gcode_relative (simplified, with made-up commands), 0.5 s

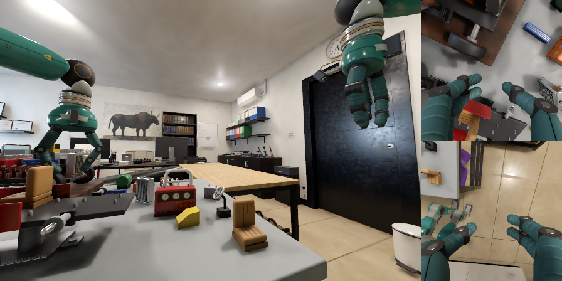R 393 -348 216, 0 0 -100, 35 -94 0, 48, tips 0 -33 145, 12 32 147, -12 32 147. L 578 270 115, -1 -1 -100, 56 -83 0, 32, tips 0 25 145, 12 -24 147, -12 -24 147. Base. Camera 178 -14 154, 99 -16 7, -16 -99 0

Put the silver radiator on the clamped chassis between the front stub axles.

T2 G91 G1 X34.5 Y-121.5 Z-1.9 A0.5 B-0.3 C15.1 S32.4
